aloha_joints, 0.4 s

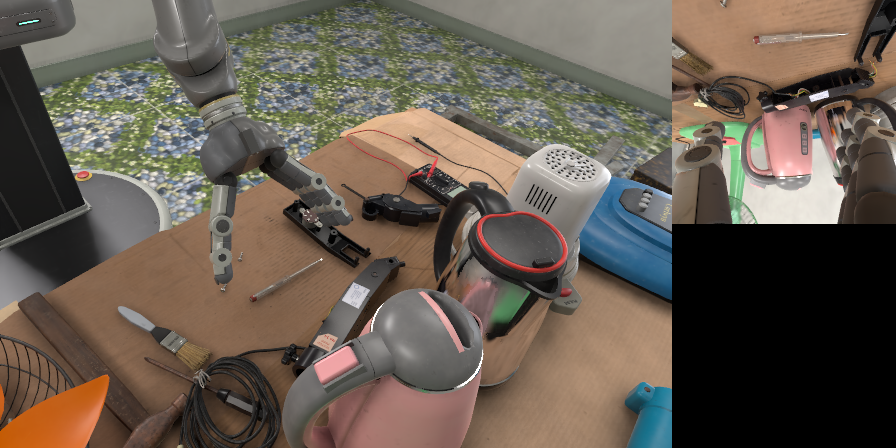R joints -52 53 -39 108 -14 -13 -19, 733 166 158, 69 -6 -72, 19 98 10, 152, tips 0 -93 176, 30 91 178, 0 91 178, -30 90 178. Torso joints 607. Camera 1073 -124 624, -46 55 -69, 71 70 8
[-0.903, 0.928, -0.678, 1.885, -0.250, -0.224, -0.339, 1.00, 0.000, -0.093, 0.176, 0.030, 0.091, 0.178, 0.000, 0.091, 0.178, -0.030, 0.090, 0.178, 0.607]

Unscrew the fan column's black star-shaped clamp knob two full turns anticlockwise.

done
